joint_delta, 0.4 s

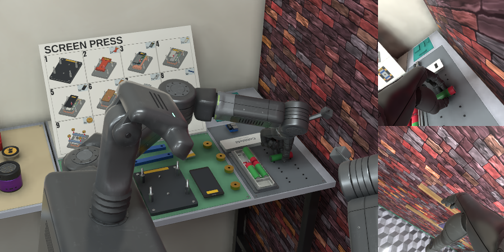R joints 114 42 -70 104 -106 98 -123, 537 -171 242, 0 0 -100, 100 0 0, 96, tips 15 -12 123, 21 106 124, 4 106 125, -13 107 122, -28 104 102. L joints 104 41 -102 65 60 -93 116, 645 426 17, 10 0 -100, -2 -100 0, 16, tips 15 -30 125, 24 -61 126, 7 -61 126, -10 -40 66, -21 -39 59. Torso joints 169. Base. Camera -88 -788 1017, 29 78 -55, 94 -34 1

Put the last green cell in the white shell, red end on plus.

L502500501501500498499484t501486496i498509497m499508496r500500496l500500497 B500500500
